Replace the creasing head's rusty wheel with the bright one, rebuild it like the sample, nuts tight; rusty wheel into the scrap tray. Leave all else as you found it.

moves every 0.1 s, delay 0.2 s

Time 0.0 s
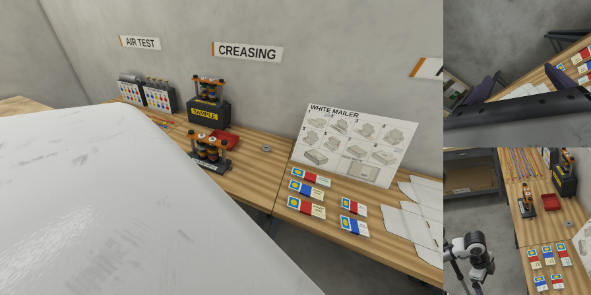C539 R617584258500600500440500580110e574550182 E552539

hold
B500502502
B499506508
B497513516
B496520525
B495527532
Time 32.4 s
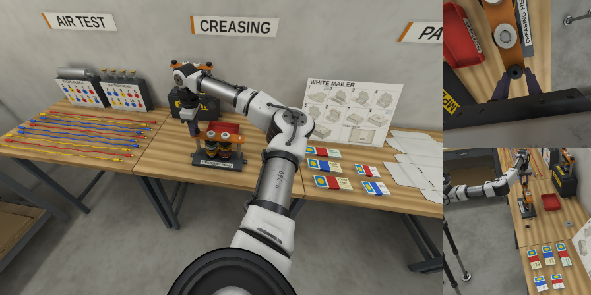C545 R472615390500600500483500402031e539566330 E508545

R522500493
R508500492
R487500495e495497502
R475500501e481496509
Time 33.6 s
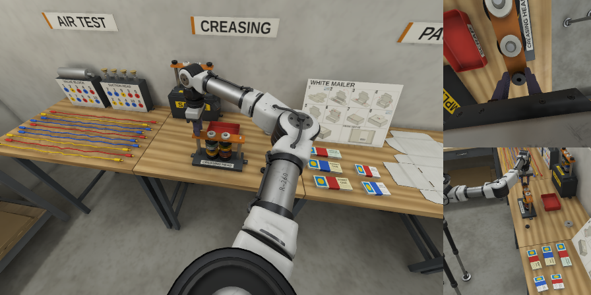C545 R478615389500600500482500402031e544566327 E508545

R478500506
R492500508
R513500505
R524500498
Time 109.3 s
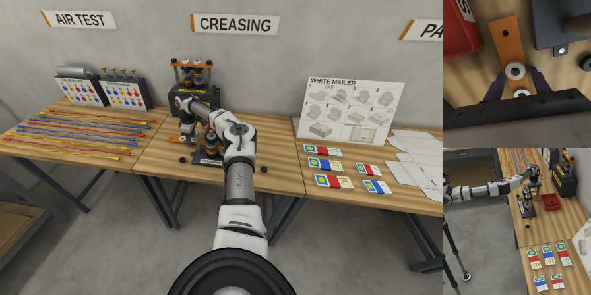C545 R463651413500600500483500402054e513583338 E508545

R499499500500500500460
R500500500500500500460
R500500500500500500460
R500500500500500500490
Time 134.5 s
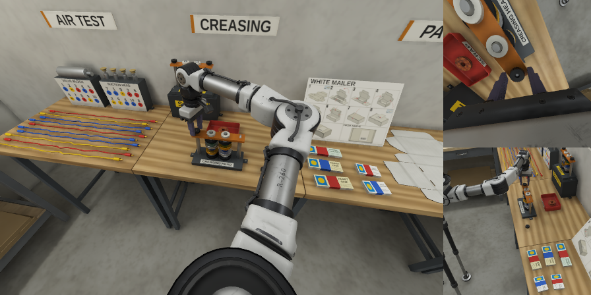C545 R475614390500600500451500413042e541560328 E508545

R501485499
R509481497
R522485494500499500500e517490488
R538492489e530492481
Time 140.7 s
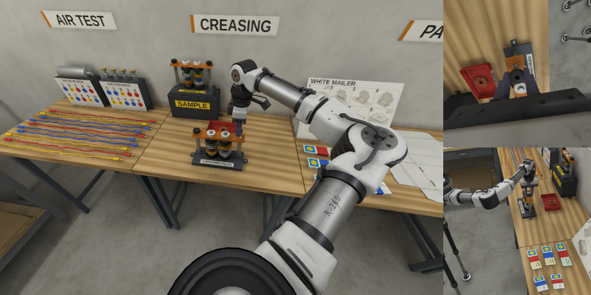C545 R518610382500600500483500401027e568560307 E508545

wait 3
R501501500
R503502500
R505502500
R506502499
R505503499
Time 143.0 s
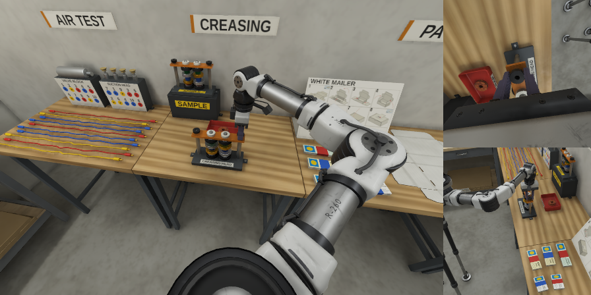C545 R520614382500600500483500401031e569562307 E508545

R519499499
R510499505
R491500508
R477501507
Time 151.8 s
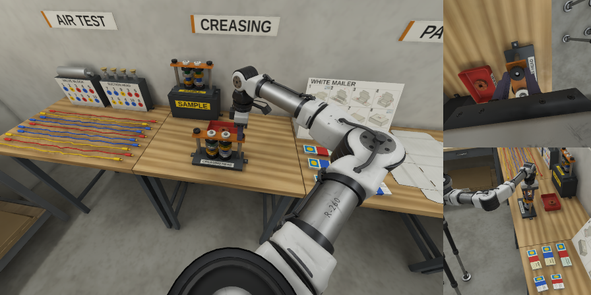C545 R520615382500600500483500401027e569562307 E508545

R502500500500510500500
R502500500500519500500
R502500500500525500500e500495498
R502500499500525500500
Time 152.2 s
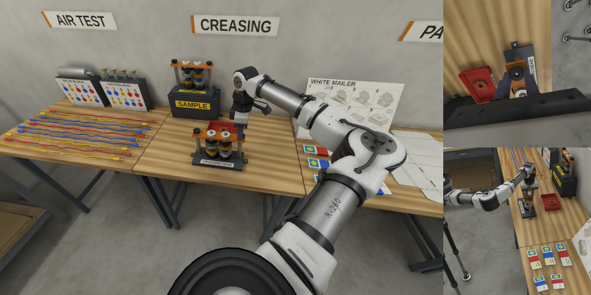C545 R520615382500600500476500403027e569562306 E508545

R502500499500517500500
hold
R502500499500504500500
hold
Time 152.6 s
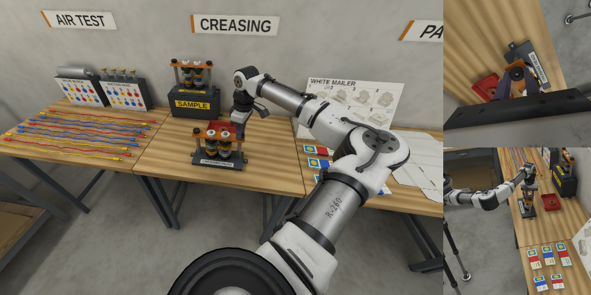C545 R520614382500600500453500412027e569561306 E508545

hold
R500500500500500500500
hold
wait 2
R501500500500500500515
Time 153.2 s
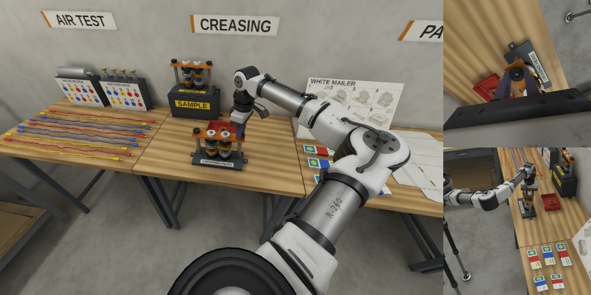C545 R520614382499600500452500412027e569561306 E508545

hold
hold
R500500500
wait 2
R500499500
R501493500500501499500
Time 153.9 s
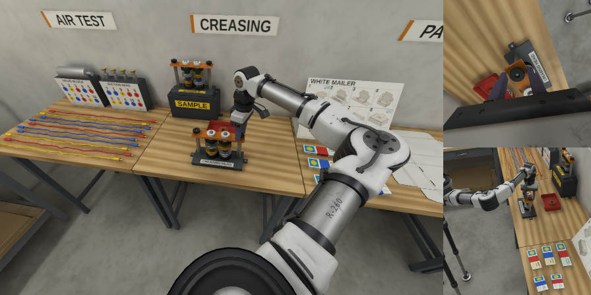C545 R520614382499600500452500412042e569561306 E508545

R501485499500502499540
R505478491500501500540
R511476482500500500540
R519476472500500500540e516486473
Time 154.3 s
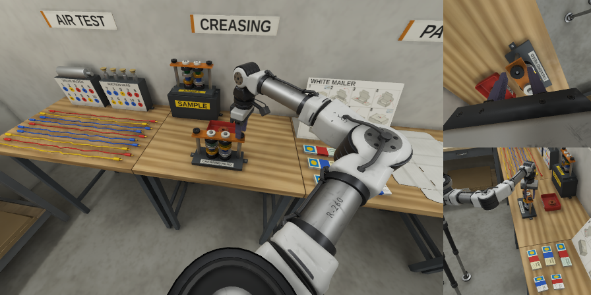C545 R521609381500600500450500413042e570559305 E508545

R522477465500501500540e519485466
R524477461499501500540e521488461
R524477461499500500535e519490461
R524478463e517492461
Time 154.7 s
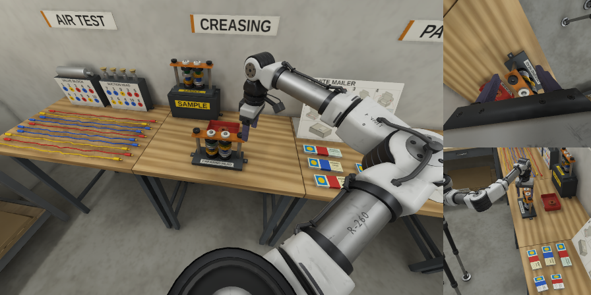C545 R529600367500600501450501413082e577554292 E508545

R523479464e515493461
R519483471e511495468
R513488479
R507494489
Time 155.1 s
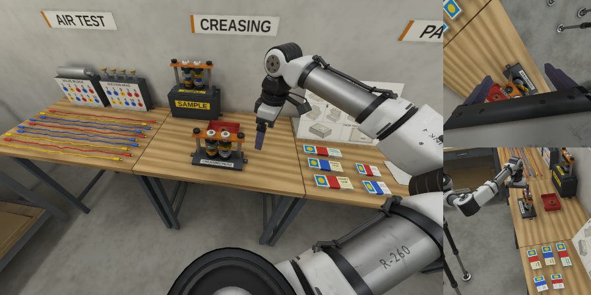C545 R538591353500600501450501413110e583551277 E508545

hold
hold
hold
hold
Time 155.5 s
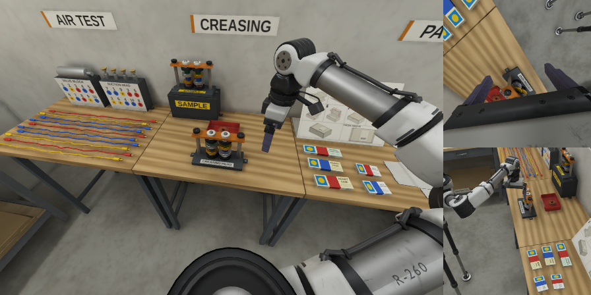C545 R540590350500600500450500413110e584550274 E508545

hold
hold
hold
hold
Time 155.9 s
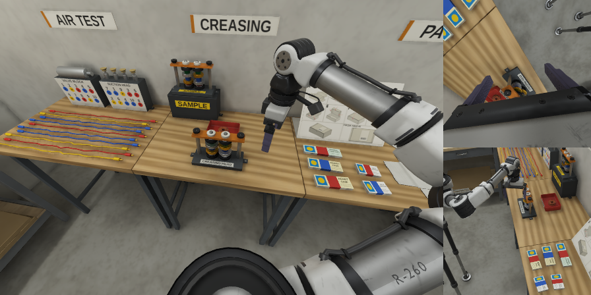C545 R540590350500600500450500413110e584550274 E508545

hold
hold
hold
hold
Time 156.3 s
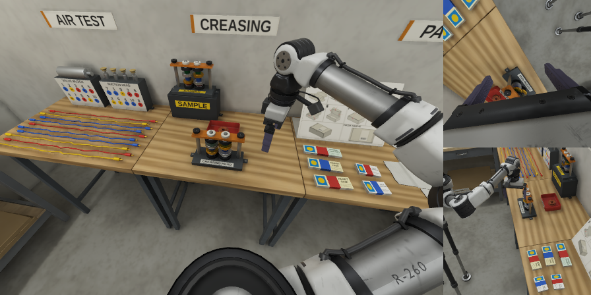C545 R540590350500600500450500413110e584550274 E508545

done
